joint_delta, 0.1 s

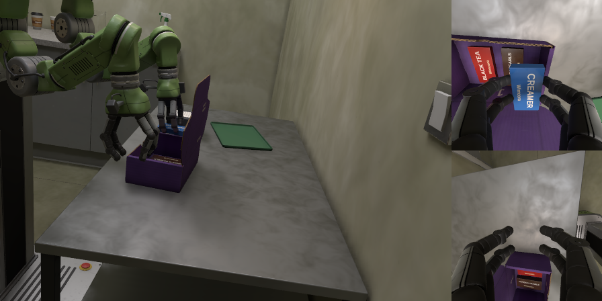R joints 26 -35 75 84 121 150 -82, 405 -344 154, 17 -2 -99, -98 8 -17, 43, tips 19 -29 147, 18 30 146, -18 30 147, -18 -30 147. L joints -31 -16 56 83 115 147 56, 441 6 123, 19 0 -98, 5 100 1, 47, tips 18 31 146, 18 -31 146, -18 -31 146, -18 31 146. Torso joints 723. Base. Camera 606 -1194 496, 1 94 -34, 99 4 15

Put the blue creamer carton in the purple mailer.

R500499502500499501499501t500500500i500500500m500500500r500500499 L455542478476509490530485t500491498i500514497m500512497r500487497 B500500500
